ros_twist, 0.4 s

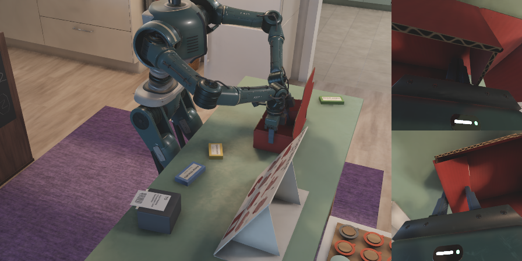R 505 -110 842, 1 8 -100, -3 100 8, 39. L 522 104 798, 37 1 -93, 0 100 0, 4. Base. Camera 842 -1604 1812, -35 77 -53, 91 42 0

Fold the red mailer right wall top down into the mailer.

right_twist: {linear: {x: 0.029, y: -0.031, z: -0.079}, angular: {x: -0.14, y: -0.54, z: -0.03}}
right_gripper: {position: 0.038}
left_twist: {linear: {x: 0.000, y: 0.000, z: 0.000}, angular: {x: 0.00, y: 0.00, z: 0.00}}
left_gripper: {position: 0.004}
cmd_vel: {linear: {x: 0.000, y: 0.000}, angular: {z: 0.000}}
